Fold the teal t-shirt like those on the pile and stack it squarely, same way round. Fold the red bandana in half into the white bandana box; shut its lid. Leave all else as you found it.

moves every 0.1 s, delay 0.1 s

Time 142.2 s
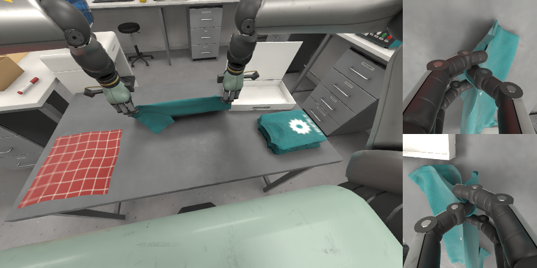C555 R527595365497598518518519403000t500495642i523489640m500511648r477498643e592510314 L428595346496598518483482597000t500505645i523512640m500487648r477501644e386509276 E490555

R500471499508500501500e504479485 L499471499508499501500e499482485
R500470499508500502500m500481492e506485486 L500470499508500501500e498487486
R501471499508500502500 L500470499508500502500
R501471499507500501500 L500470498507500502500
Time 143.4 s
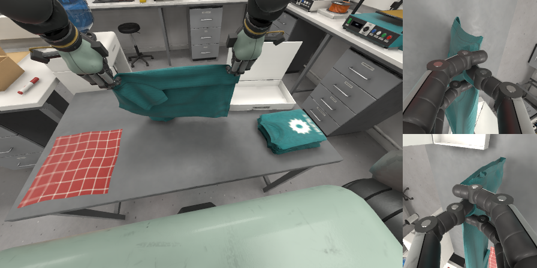C555 R528558359491588546516547413000t500496642i523489640m500511648r477498643e601492294 L429558341491588546484453587000t500504644i523512640m500486648r477500644e384492254 E490555

R503476484504501500500 L502477484504500501500
R502478484504500500500 L503477484503500501500
R503479484504500501500 L503479484503500500500
R503480485503500501500 L503480484504499500500
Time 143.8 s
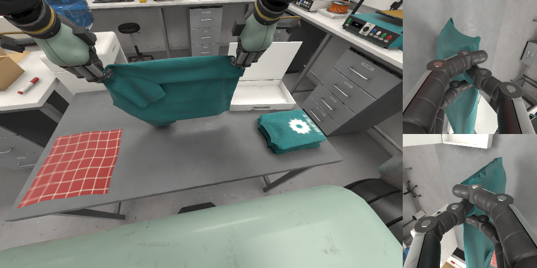C555 R530548353490585552515553416000t500496642i523489640m500511648r477498643e604489288 L430548334491585551485448584000t500504644i523512640m500486648r477500644e383489247 E490555

R503482485503500500500 L502482484503499501500
R502483485503500500500 L502482486503500501500
R502484486 L502484486e501495487
R503486487502500501500e503496489 L502486487502500500500
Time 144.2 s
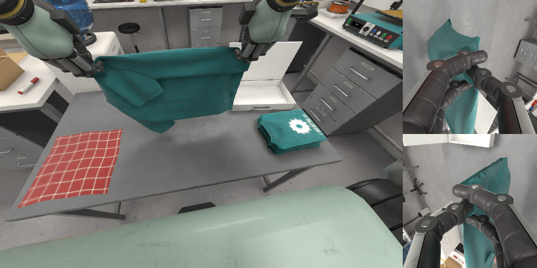C555 R531541347490583555515556418000t500496642i523489640m500511648r477498643e606488283 L431541328490583555485444582000t500504644i523512640m500486648r477500644e383488242 E490555

R502487489e503496489 L502487489502500500500
R502492493 L501492493
hold
hold
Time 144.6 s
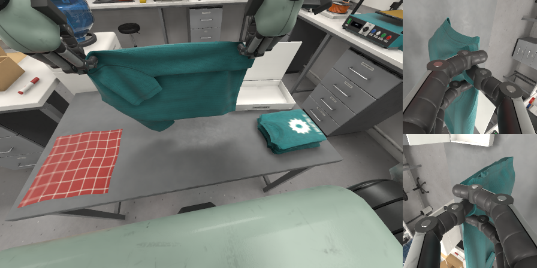C555 R531538344489582556515557419000t500496642i523489640m500511648r477498643e607487280 L431537326490582556485443581000t500504644i523512640m500486648r477500644e383487239 E490555

hold
hold
hold
hold
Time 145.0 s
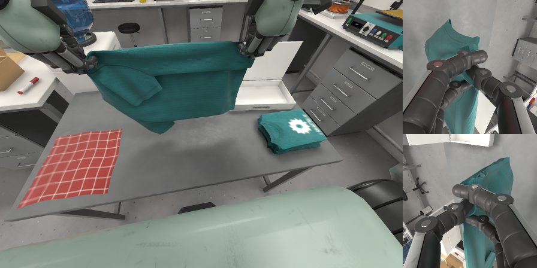C555 R531538344489582556515557419000t500496642i523489640m500511648r477498643e607487280 L431537326490582556485443581000t500504644i523512640m500486648r477500644e383487239 E490555

R500499499
hold
hold
hold
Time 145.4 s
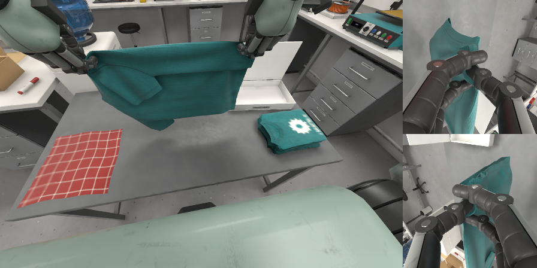C555 R531538344489582556515557419000t500496642i523489640m500511648r477498643e607487280 L431537326490582556485443581000t500504644i523512640m500486648r477500644e383487239 E490555

hold
hold
hold
hold
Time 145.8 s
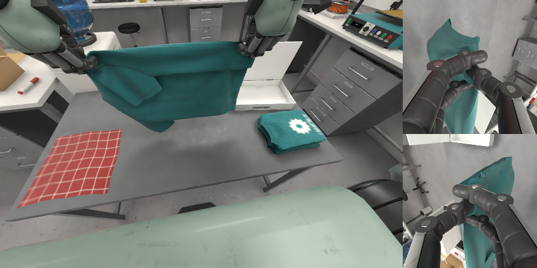C555 R531538344489582556515557419000t500496642i523489640m500511648r477498643e607487280 L431537326490582556485443581000t500504644i523512640m500486648r477500644e383487239 E490555

hold
hold
hold
hold
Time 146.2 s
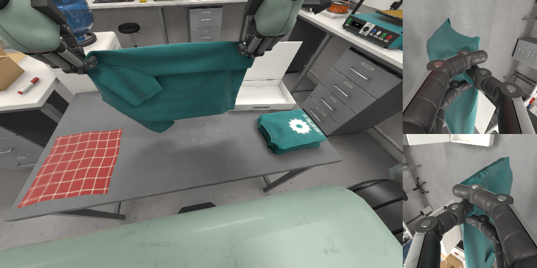C555 R531538344489582556515557419000t500496642i523489640m500511648r477498643e607487280 L431537326490582556485443581000t500504644i523512640m500486648r477500644e383487239 E490555

hold
hold
hold
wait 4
R501505499 L500505499
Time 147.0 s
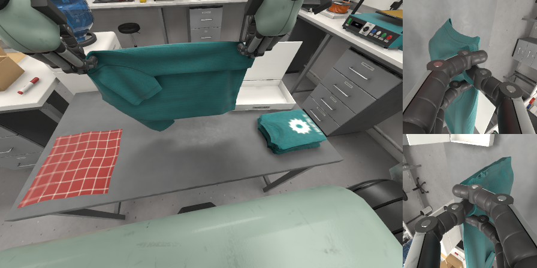C555 R531538344489582556515557419000t500496642i523489640m500511648r477498643e607487280 L431537326490582556485443581000t500504644i523512640m500486648r477500644e383487239 E490555

R500511500 L500510499
R500514501 L500513501
R500514502 L500515502
R500514503 L499515503
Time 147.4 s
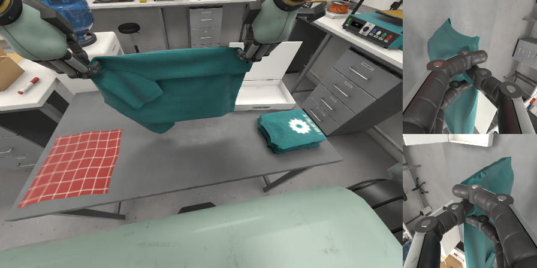C555 R531542345489582556515557419000t500496642i523489640m500511648r477498643e608488282 L431542327490582556485443581000t500504644i523512640m500486648r477500644e382489241 E490555

R500515503 L499515503
R499515506 L499514506
R499515509 L498514509
R498515513 L497515513
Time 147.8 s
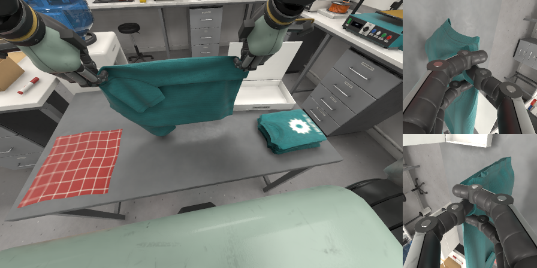C555 R530549348489582556515557419000t500496642i523489640m500511648r477498643e608491286 L431549329490582556485443581000t500504644i523512640m500486648r477500644e381491245 E490555

R498515515 L497515515e501503511
R497515518 L497515518
R497515520501500500500e492503512 L496515520
R497514522 L496514522
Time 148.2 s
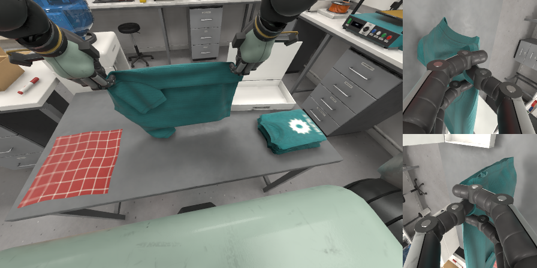C555 R529556355489582556515557419000t500496642i523489640m500511648r477498643e605493292 L429556337490582556485443581000t500504644i523512640m500486649r477500644e381493250 E490555

R497513524 L495513523501500500500
R496514525 L495514525
R496514524 L496514525
R496513524 L495513524
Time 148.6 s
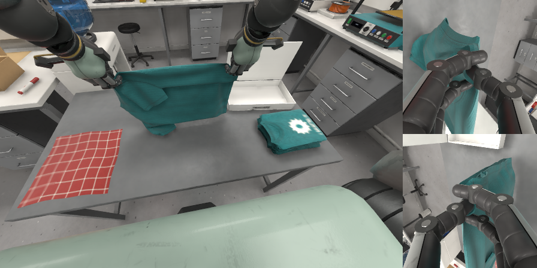C555 R527563366489582556515557419000t500496642i523489640m500511648r477498643e601496298 L427563347490582556485443581000t500504644i523512640m500486649r477500644e383496258 E490555

R497512523 L496512523e506504515
R497511523 L496511522
R497510523e488504512 L496509522
R496510523 L496509523
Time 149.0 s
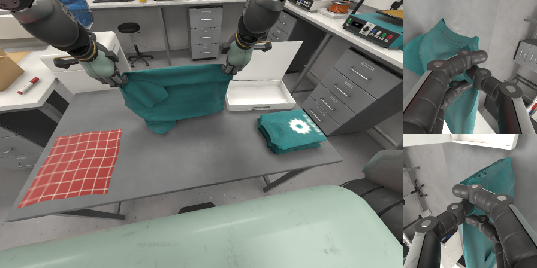C555 R525569377489582556515557419000t500496642i523489640m500511648r477498643e597498303 L425569358490582556485443581000t500504644i523512640m500486649r477500644e385498264 E490555

R497510521 L495511522
R497511519 L496511520
R497511518 L497511518
R498512516 L497512516
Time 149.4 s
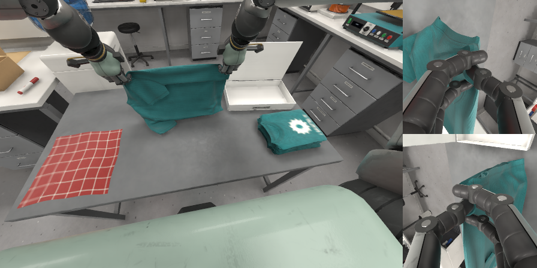C555 R523574386489582556515557419000t500496642i523489640m500511648r477498643e593501308 L424574367489582556485443581000t500504644i523512640m500486649r477500644e387501270 E490555

R498513515 L497513515
R498512514 L497512514
R499512513 L497512512
R499511511 L498512510
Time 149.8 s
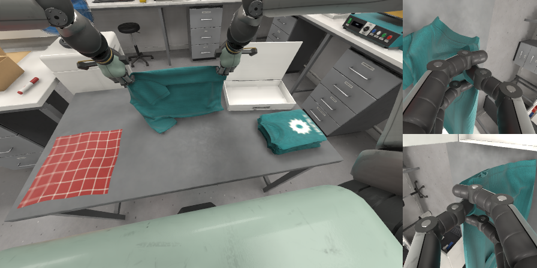C555 R522580393489582556515557419000t500496642i523489640m500511648r477498643e590505312 L422580374490582556485443581000t500504644i523512640m500486649r477500644e389505275 E490555

R499511509 L498510509
R499510507 L498510508
R499508506 L498508506
R499504503 L499504503
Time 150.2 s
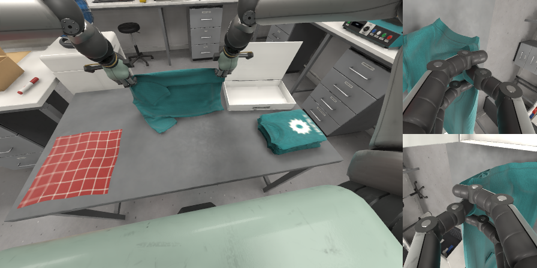C555 R521585397489582556515557419000t500496642i523489640m500511648r477498643e588507314 L421585379489582556485443581000t500504644i523512640m500486649r477500644e390507278 E490555

hold
R501499499
hold
L500499499
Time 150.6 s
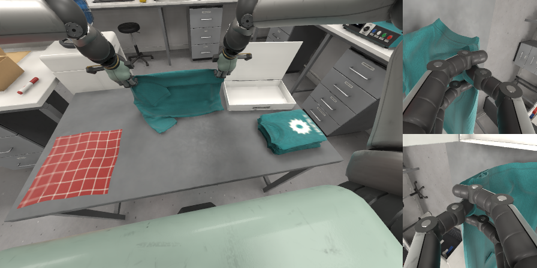C555 R521586398489582556515557419000t500496642i523489640m500511648r477498643e587508315 L421586379490582556485443581000t500504644i523512640m500486649r477500644e390508278 E490555

hold
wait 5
R501501496 L501501495
R501503492 L501503492e500499499
R502504490e504507502 L501504490
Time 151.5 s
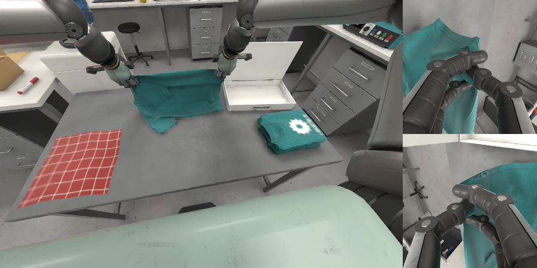C555 R521587397489582556515557419000t500496642i523489640m500511648r477498643e588508314 L422587378489582556485443581000t500504644i523512640m500486649r477500644e389507278 E490555

R502505489e506510503 L502505489
R502507489 L502507489
R502508488 L501508489
R503508488 L501509487
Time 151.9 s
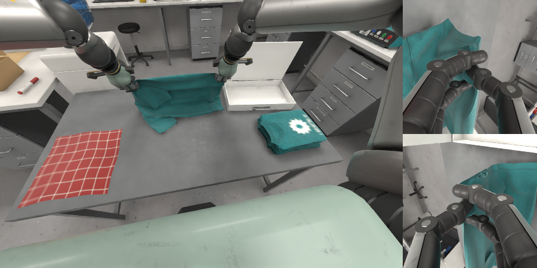C555 R522590393489582556515557419000t500496642i523489640m500511648r477498643e591511315 L422589374489582556485443581000t500504644i523512640m500486649r477500644e387508276 E490555

R503509487 L502509487
R503510487 L502510487
R503511487 L502511486e493510500
R502511487 L502511486e491514500
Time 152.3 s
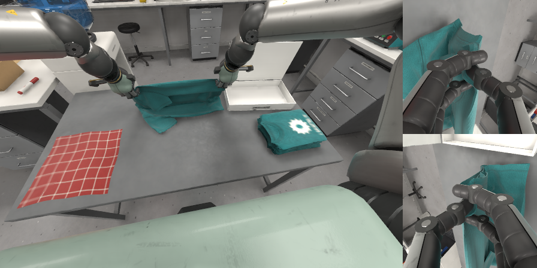C555 R523594388489582556515557419000t500496642i523489640m500511648r477498643e594512314 L423594369489582556485443581000t500504644i523512640m500486649r477500644e385510275 E490555

R502512486 L502512486e492513500
R503513485 L502513486e495509500
R503514485 L502514486
R503515485 L502515485
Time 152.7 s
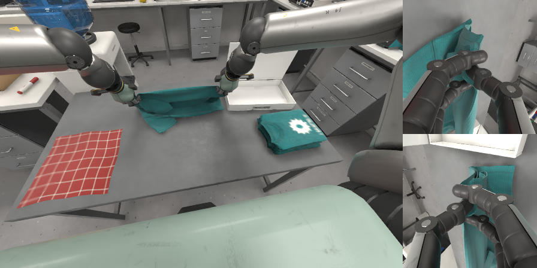C555 R524600382489582556515557419000t500496642i523489640m500511648r477498643e596514314 L424599363490582556485443581000t500504644i523512640m500486649r477500644e382514275 E490555

R503515486 L502515485
R503514486 L502514486
R503515485 L503514485
R503515485 L503515485
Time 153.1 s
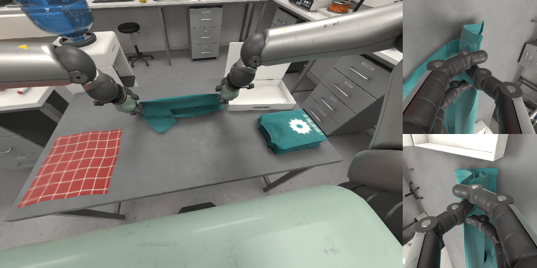C555 R525606376489582556515557419000t500496642i523489640m500511648r477498643e598517315 L425606357489582556486443581000t500504644i523512640m500486649r477500644e380517275 E490555

R503514485e499503502 L502514486
R502513486e499503502 L502513486
R502513486501500500500e500507503 L502513485501500500500
R503513486502500500500e504514503 L502514486502500500500
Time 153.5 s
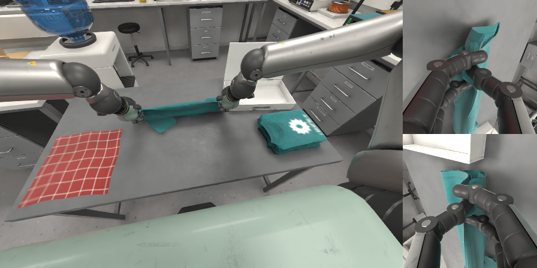C555 R526613370489582557515558420000t500496642i523489640m500511648r477497643e599520315 L426613352489582557485442580000t500504644i523512640m500486649r477500644e379520275 E490555

R503513487502500500500e506519503 L502512487503500500500e495513501
R503512487503500500500e505517503 L502511487503500500500e493519500
R502511487503500501500 L502511487503500501500
R502509487503500501500 L502510488503500501500
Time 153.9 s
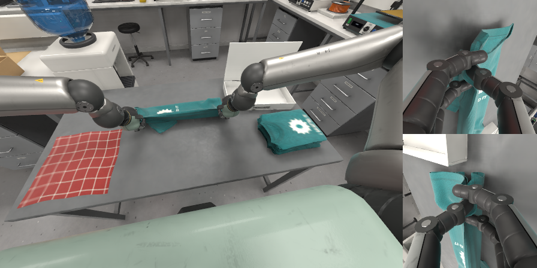C555 R527619365489579560515561422000t500496642i523489640m500511648r477497643e601526316 L427619346489579560486439578000t500504644i523512640m500486649r477500644e376526275 E490555

R503509487 L502509487
R503508487502500500500 L502508487502500500500
R502506487 L502507487
R502505487501500500500 L502506487
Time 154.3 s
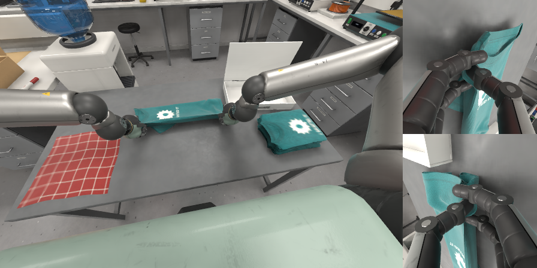C555 R528623360489578562514563424000t500496642i523489640m500511648r477497643e601529317 L428623341489577562486437576000t500504644i523512640m500486649r477500644e375528275 E490555

R502505487e502509501 L502504487501499500500e498509501
R503504488e504511501 L502503488e497513500
R502503488501500500500e503510500 L502503488e496510499
R502502490 L501503489
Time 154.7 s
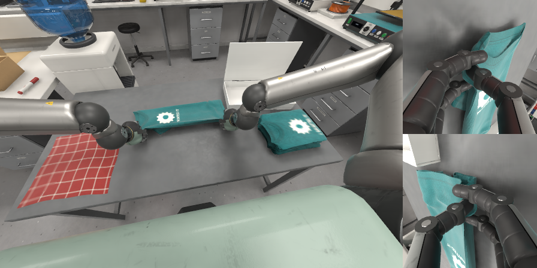C555 R529625355488577563514564424000t500496642i523489640m500511648r477497643e602532317 L429625336488577563486436575000t500504644i523512640m500486649r477500644e374532275 E490555

R502502490 L502503490
R501501494 L501501494
hold
hold
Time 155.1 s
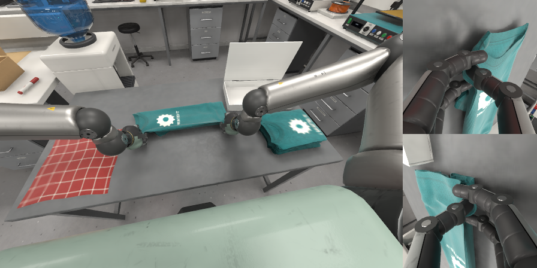C555 R530626352488577563514564425000t500496642i523489640m500511648r477497643e602533317 L430626333488577563486436575000t500504644i523512640m500486649r477500644e374533275 E490555

hold
hold
R501499497 L501499497
R501499495 L501499494
R502499493 L501499492
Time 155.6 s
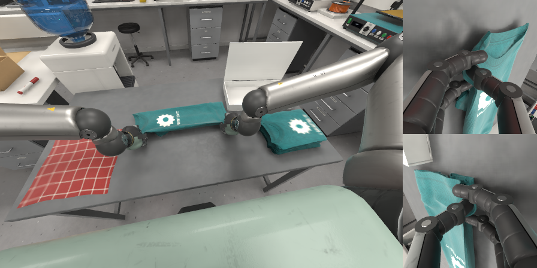C555 R530626351488577563514564425000t500496642i523489640m500511648r477497643e602533317 L430626332488577563486436576000t500504644i523512640m500486649r477500644e375533275 E490555

R502500491 L501499491
R502500491 L502500490
R501500491 L502500490
R501499491 L501500490
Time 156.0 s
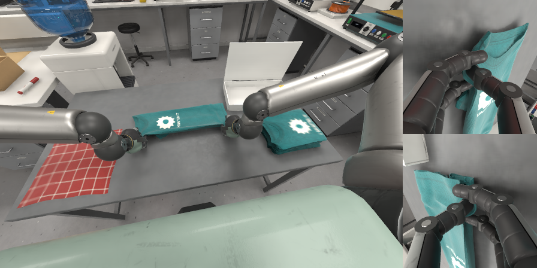C555 R531626348488577563514564425000t500496642i523489640m500511648r477497643e602533318 L431626328488577563486436575000t500504644i523512640m500486649r477500644e375533276 E490555

R502499491 L501499490
R502499493 L501499491
R501500494 L501499493
L501500496
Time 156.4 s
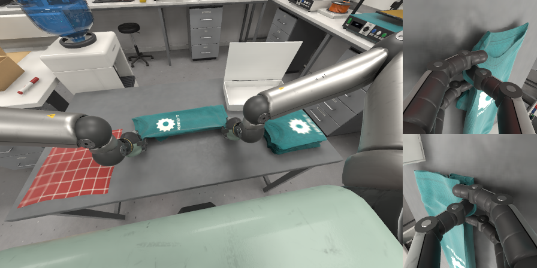C555 R531626345488577563514564425000t500496642i523489640m500511648r477497643e601533318 L431626325488577563486436575000t500504644i523512640m500486649r477500644e376532277 E490555

hold
R501499499
hold
R500498499 L500498499
R499494502 L499494502
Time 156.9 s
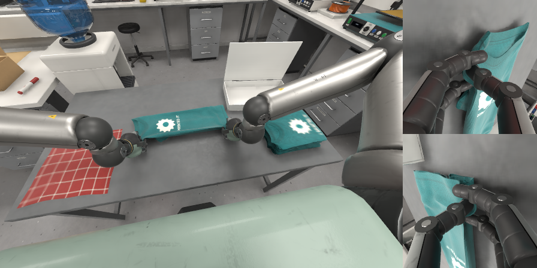C555 R531626344488577563514564425000t500496642i523489640m500511648r477497643e601533318 L431626325488577563486436575000t500504644i523512640m500486649r477500644e376532277 E490555

R499488505499500500500 L499489505499500500500
R499485507 L499485508
R499483508499500500500 L499482509499500500500
R499482509498501500500 L498481510499500500500
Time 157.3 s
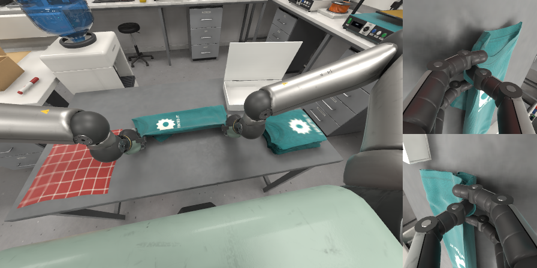C555 R531621347488577562514563424000t500496642i523489640m500511648r477497643e602529316 L431621328488577562486437576000t500504644i523512640m500486649r477500644e375529275 E490555

R498480511498501500500 L497480512499500499500
R497479513498500500500e503486494 L497479514498500499500e498487491
R498478514 L497478515498500500500
R498477515499500500500 L498476516
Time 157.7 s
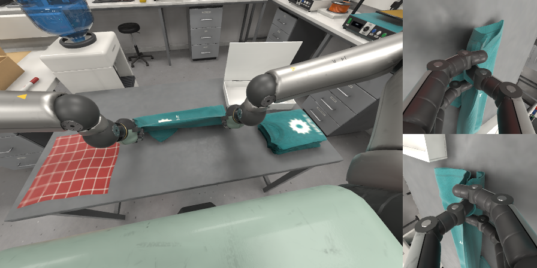C555 R530613353489579560514561422000t500496642i523489640m500511648r477497643e604523314 L430613334489579560486439578000t500504644i523512640m500486649r477500644e375523271 E490555

R498477516 L497476517499500500500
R497475518499500499500 L497473518499500500500
R497475518498500499500 L496473518499500500500
R496474519 L496472519499500499500
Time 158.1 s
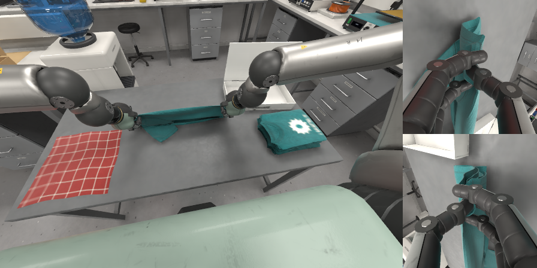C555 R528603360490580559515559421000t500496642i523489640m500511648r477497643e604519312 L428602342489580559486440579000t500504644i523512640m500486649r477500644e375519269 E490555

R497473521499500500500 L496471520499500499500
R497475522 L496472520499500500500e508487501
R497478521499500500500e493490500 L497475520
R496480522 L497478521500500500500
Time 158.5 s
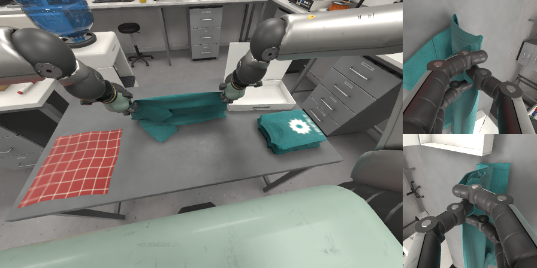C555 R527592369490582557515558420000t500496642i523489640m500511648r477497643e602515311 L427590351489582557486442580000t500504644i523512640m500486649r477500644e377514269 E490555

R496482522 L496481521
R496487522 L495485522
R496489522 L496487522500500500500
R497491522 L496490522
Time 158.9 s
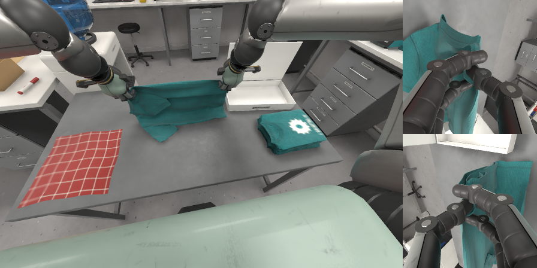C555 R525586379490582556515557419000t500496642i523489640m500511648r477497643e598513313 L425583361490582556485443581000t500503644i523512640m500486649r477500644e380512271 E490555

R497492522 L496492522
R497494520 L496494521
R497495518 L496495519
R497496517 L497496517
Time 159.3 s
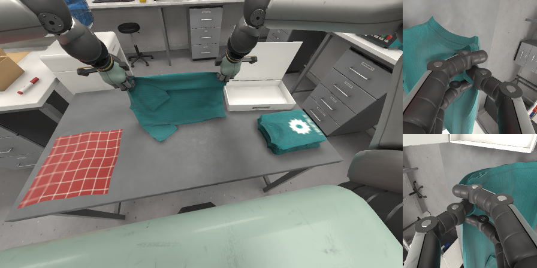C555 R523583389489582556515557419000t500496642i523489640m500511648r477497643e594514315 L423581370490582556485443581000t500503644i523512640m500486649r477500644e383512275 E490555

R498497514e489498504 L497497514
R499498508 L499497508
hold
L500498499
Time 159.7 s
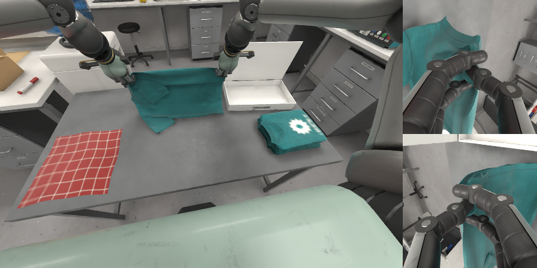C555 R522582394490582556515557419000t500496642i523489640m500511648r477497643e592513315 L422580376490582556485443581000t500503644i523512640m500486649r477500644e385512277 E490555

hold
hold
hold
hold
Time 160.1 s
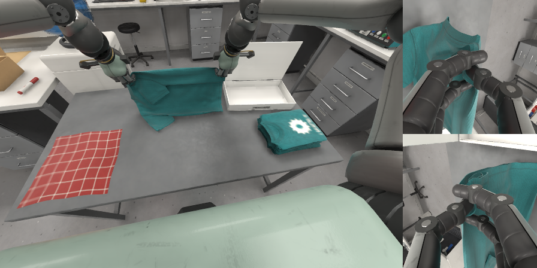C555 R522582394489582556515557419000t500496642i523489640m500511648r477497643e592513315 L422579376490582556485443581000t500503644i523512640m500486649r477500644e385512277 E490555

L500499498
hold
hold
hold
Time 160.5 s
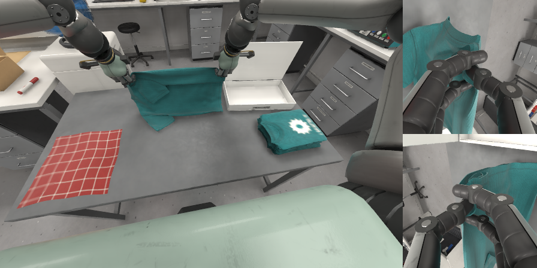C555 R522582394489582556515557419000t500496642i523489640m500511648r477497643e592513315 L422580376490582556485443581000t500503644i523512640m500486649r477500644e385512277 E490555

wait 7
R501501495 L501501495
R502502490 L501502490e499498497
R503503488 L501503487
R503504487 L502504487
R502505487 L503506487
